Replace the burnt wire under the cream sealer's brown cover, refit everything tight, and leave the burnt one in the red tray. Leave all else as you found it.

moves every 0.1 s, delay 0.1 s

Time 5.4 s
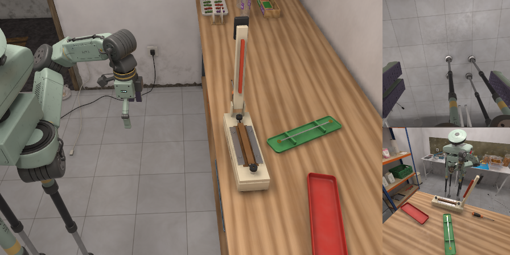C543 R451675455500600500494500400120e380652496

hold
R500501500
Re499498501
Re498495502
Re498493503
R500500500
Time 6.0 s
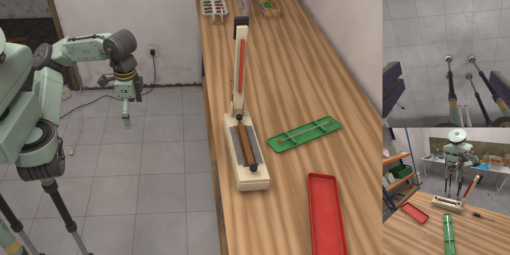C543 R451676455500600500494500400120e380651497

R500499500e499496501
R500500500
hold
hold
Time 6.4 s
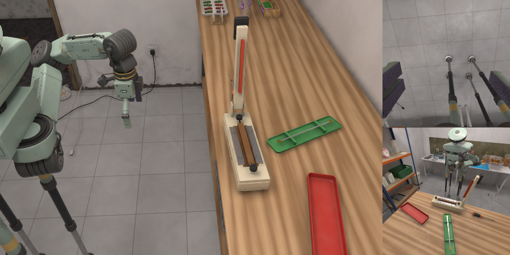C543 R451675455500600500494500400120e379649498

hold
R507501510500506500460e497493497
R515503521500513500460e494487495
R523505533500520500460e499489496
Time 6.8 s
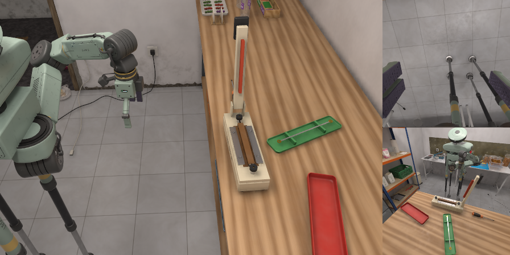C543 R452676456500600500491500400120e379648497

R530507543500525500460e508495499
R534508549500528499460e518507504
R536508551501530499460e521504503
R536508552501531499460e524504503
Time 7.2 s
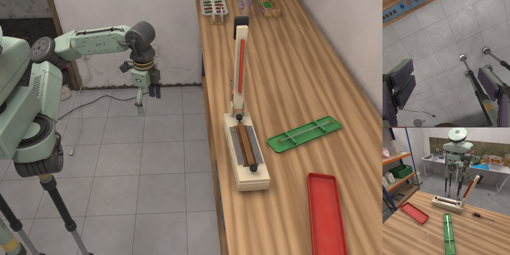C543 R464678474499600499457499410090e382647497

R536508552501531499465e528506503
R535509550501530499500e528501500
R536509550501530499500e532502499
R536508551501530499500e537508499
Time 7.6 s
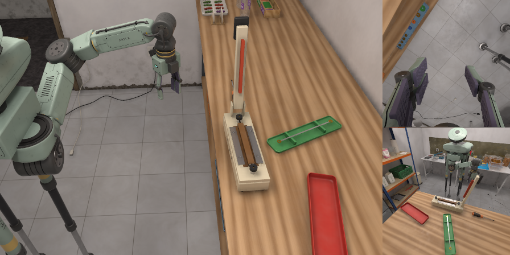C543 R480682496499600499421499439053e394648498

R536509551501531499500e542510497
R535509549502530499500e544508493
R533507546502527499500e545506488
R526506536501521499500
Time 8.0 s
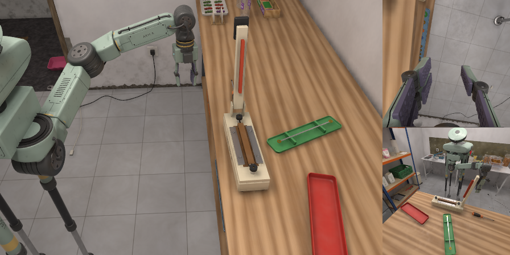C543 R497686520499600499401499484046e418652494

R519505526501516499500
R510502513502509499500
R503500504
hold
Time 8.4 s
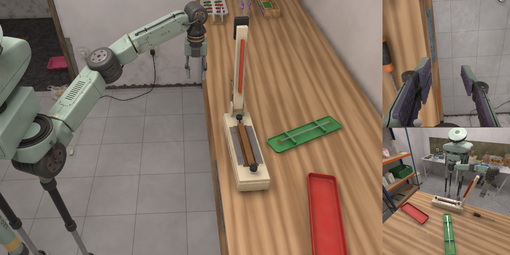C543 R504688529500600499400500504046e427653491

hold
B501500500
B507502502
B518505505
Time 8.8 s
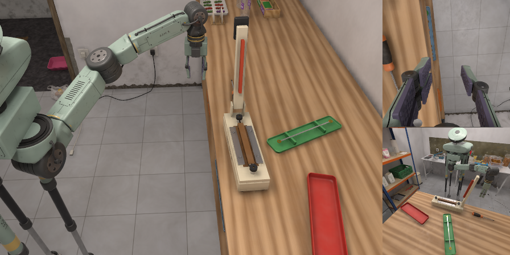C543 R504687529500600500400500504046e427653491

B531509508
B543512510
B552514512
R501501500 B558516514
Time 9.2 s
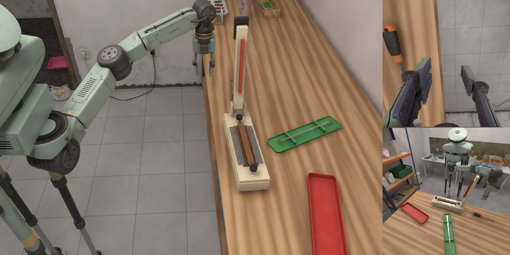C543 R513687536500600500400500502046e437653496

B558516514
B558516514
B554515513
B547514512
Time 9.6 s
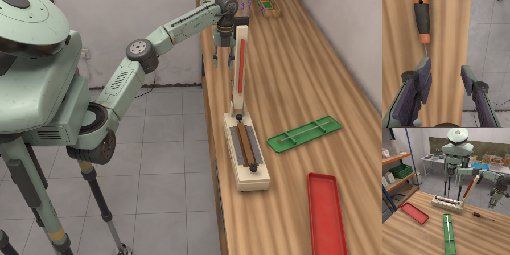C543 R534688549500600500400500498046e459653506

B536510509
B524507506
B511503503
hold
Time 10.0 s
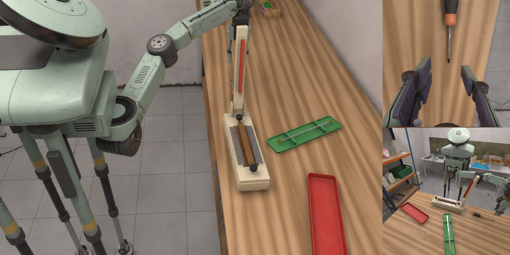C543 R548688559500600500400500495046e474653513

hold
hold
hold
hold
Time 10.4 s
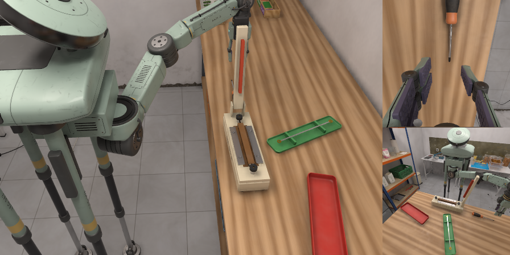C543 R548687559500600500400500494046e474653514

hold
R500507491
R499515480
R498523468
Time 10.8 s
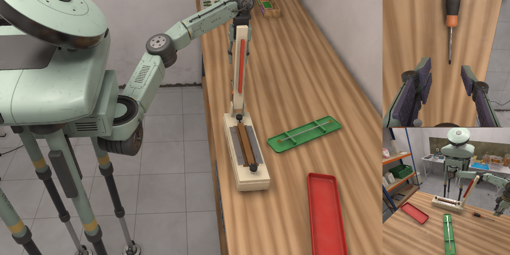C543 R548690557500600500400500494046e473654515

R498529458500501500500e473515511
R498534453e474515509
R497533457e482516507
R498530466e487515505
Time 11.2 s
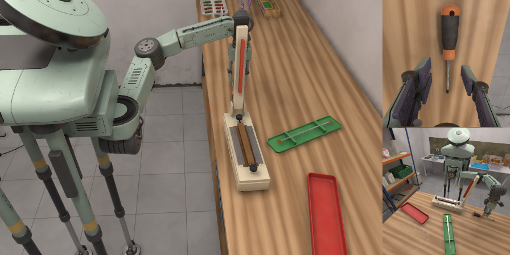C543 R547703539500600501400500495046e461660519

R499526478e492512503
R499523487
R500521493499501500500
R500517497
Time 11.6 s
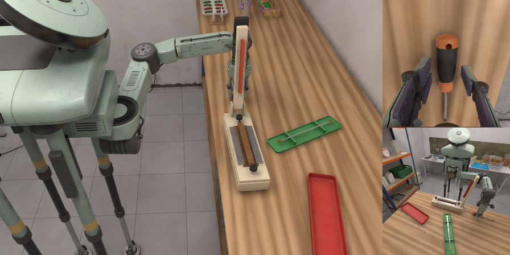C543 R546714530500600501400500496046e457666521

R500516499
R500509500
R500503500500500500481
hold
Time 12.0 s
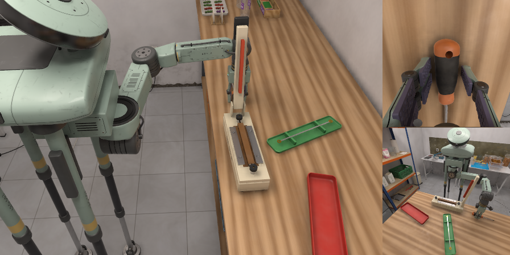C543 R546719529500600500400500496046e457669521

hold
hold
hold
hold
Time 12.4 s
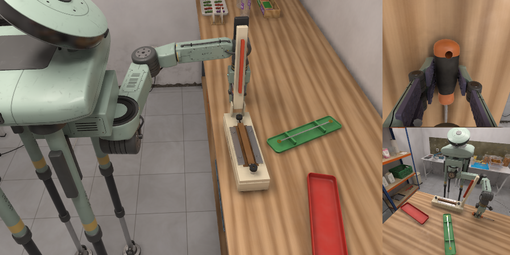C543 R546719529500600500400500496033e457669521

hold
R500500500500500500493
hold
hold
R500500500500500500504
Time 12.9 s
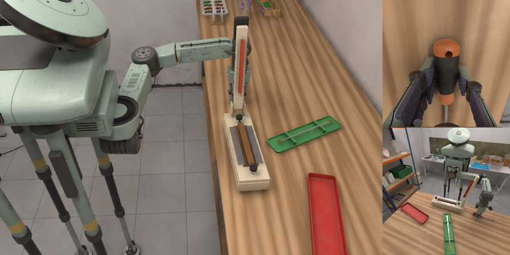C543 R546719529500600500400500496032e457669521

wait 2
R499489503
R496475507e500487499
R490460509e496479498
R482452509e486471496
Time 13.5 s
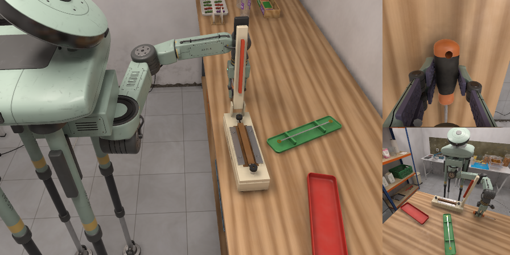C543 R545712531500600500400500496032e456667521

R467459501e470466495
R453468491e454471494
R447474484e450484494
R448477480499499501500e451490492
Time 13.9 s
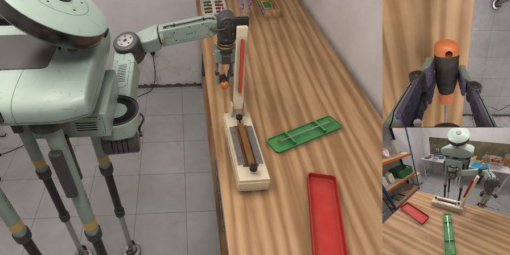C543 R526694529501600501400501496032e438653519

R453477472499498501500e456489490
R460477462499497501500e463488488
R474480452499495501500e476486489
R487484445499494501500e489484491
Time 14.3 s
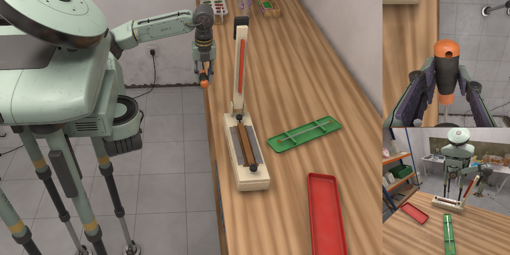C543 R509685516501600501400501492032e423649515

R498487441499493501500e502486495
R505489440499492500500e514490499
R509491438499490500500e524493503
R511492438499488500500e534496506
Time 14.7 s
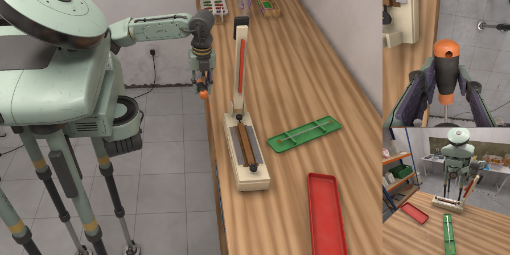C543 R509679491500600501402500481032e423643512

R515493438499486500500e543498507
R518495439499483500500e552499506
R521497439499479500500e559499503
R523498440499477500500e564499498
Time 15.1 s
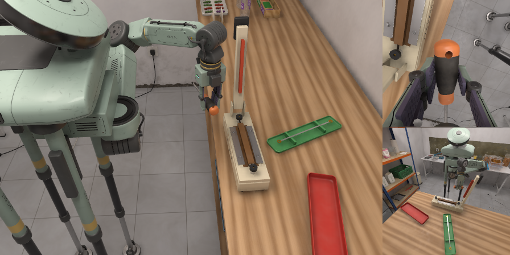C543 R515676465500600501409500459032e441641514

R524498442499477499500e564497491
R524498442499476499500e559489482
R524499442499475499500e556487476
R524499442499475500500e561496473
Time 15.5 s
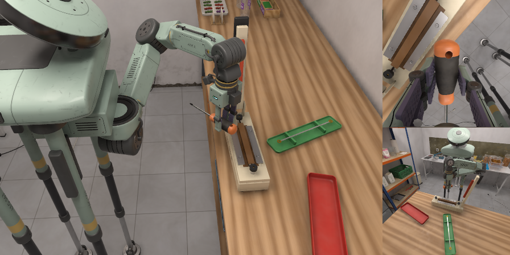C543 R524676440500600501429500429032e468637509

R525499442499476500500e563503470
R523500447499478499500e557506468
R517499457499482499500e542503471
R512499472500488499500e526502480
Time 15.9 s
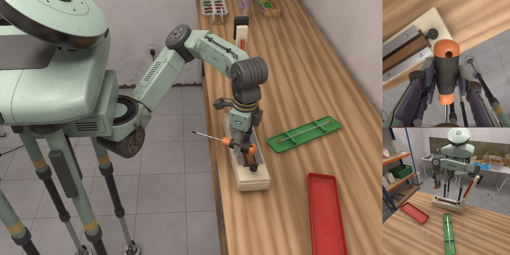C543 R534675416499600500457500410032e493636496

R506500486499494499500e513503490
R502501495
hold
hold
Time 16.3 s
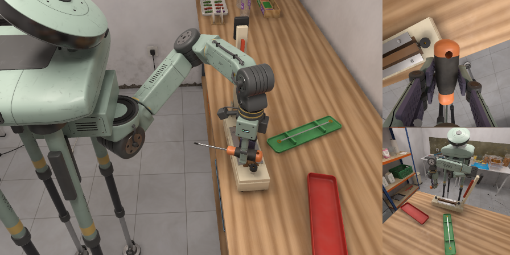C543 R536675410500600500465500406032e500637490

B499497500
B497490500
B494481499
B492473498
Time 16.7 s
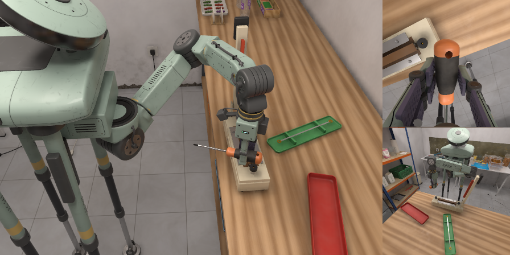C543 R536675408500600499465499406032e500637489

R500499499501500500500 B491469498
B491468499
B492472499
B494479499
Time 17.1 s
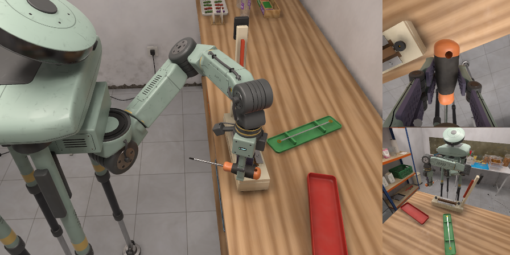C543 R532675392500600500464500407032e496637472

R500500501 B497488500
hold
hold
hold
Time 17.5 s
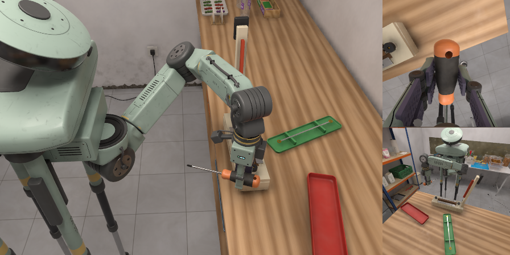C543 R531675389500600500464500407032e495637469

hold
hold
hold
hold
R505502494498509500500
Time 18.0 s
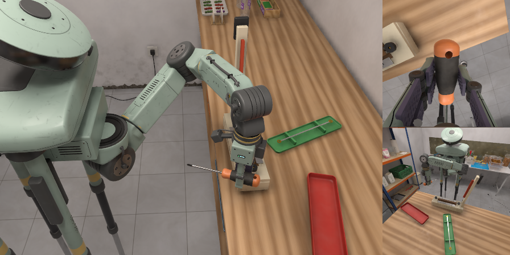C543 R531675389500600500464500407032e496637469

R511504487496519499500
R519507479493530498500
R525509473491540496500e528531488
R527511469490545494500e527531485
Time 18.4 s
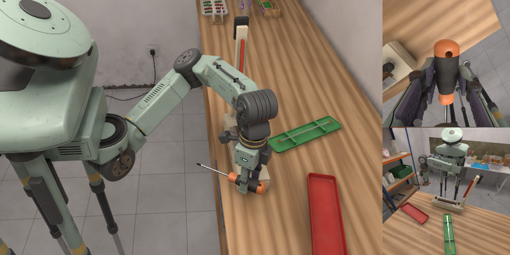C543 R537677382501600492434494425032e505647465

R527511469489546492500e525534485
R524510476486540490500e517541495
R521510485482534489500e506545508
R512507501479520491500
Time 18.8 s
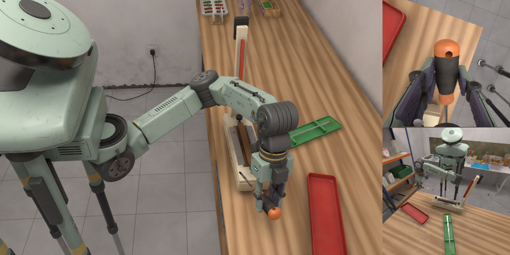C543 R547682371501597476403495474032e513659461

R503504515478507495500
R499503523478501497500
R498504524480500498500
R498505521485500499500
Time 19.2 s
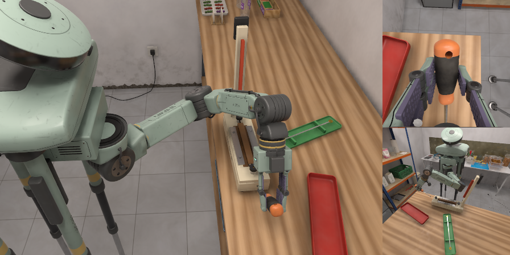C543 R550684375504584446400500493032e506681473

R498504517490500500500
R498499518498500500500e488505509
R498493521506500501500e495484507
R498490519511500501500e501473504
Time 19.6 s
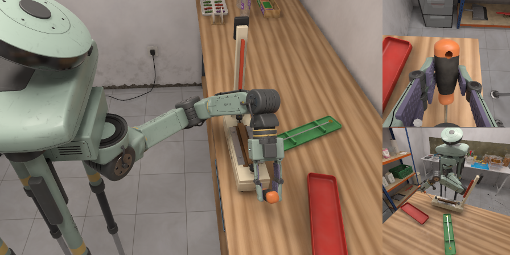C543 R549686384505574433400500493032e498694479

R499491514513500501500e504470501
R499490513514500501500e506468500
R499490514514500501500
R499491516514500501500e502469498
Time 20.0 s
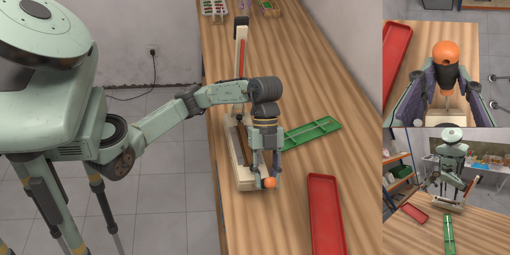C543 R549681391504585447400500493032e499681480

R499492516514500501500e497464500
R499492516515500501500e493456500
R499493516514500501500e490455499
R499494517514500501500e489459498
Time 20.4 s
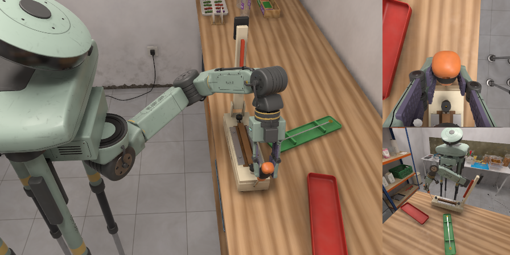C543 R548678398502594466400500493032e498666480

R499495517514500501500e493469496
R499497516513500501500e497477494
R499498514512500501500
R499498512510500501500
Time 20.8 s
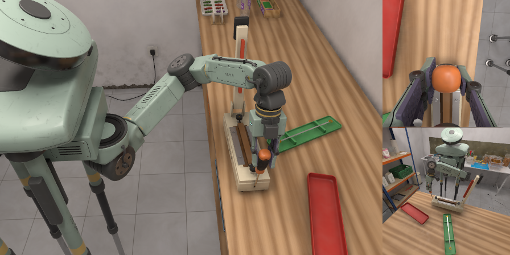C543 R548676406501599488400500493032e494650477

R499499510508500501500
R499500508507500501500
R499500506506500500500
R500500503504500500500
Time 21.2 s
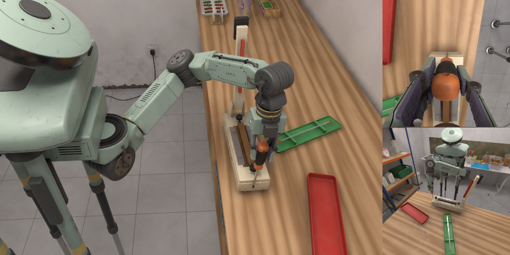C543 R547675410500600497400500493032e494648476

R500500502502500500490
hold
R500499500
hold
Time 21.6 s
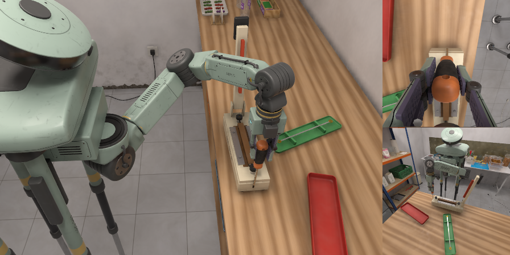C543 R547675411500600500400500493031e494647476

R500498500
R500490500
R500478499
R500463498e500480489
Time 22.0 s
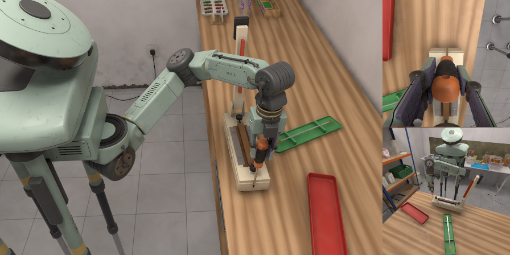C543 R548672411500600500400500493031e495645475

R498456501500499500500e496476489
R491467518500493500500e484484503
R483487537500487500500e472497520
R480500547500484500500e465505528
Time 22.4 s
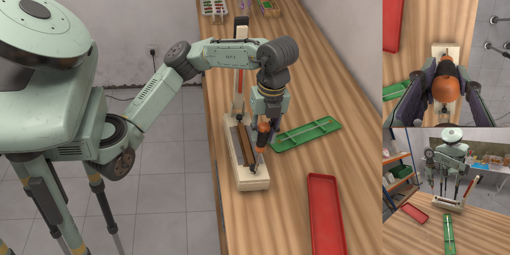C543 R546658413500600501401500489031e492638473

R481507544500485501500e465506526
R489514526500491501500e473502517
R496519509e482497508
R500516501e491498503
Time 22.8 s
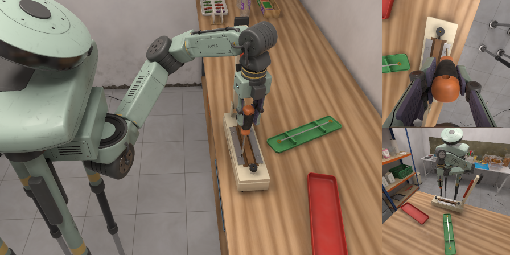C543 R539660430500600500405500469031e478639483

R500510500e496501502
R500505500
R500504500
hold
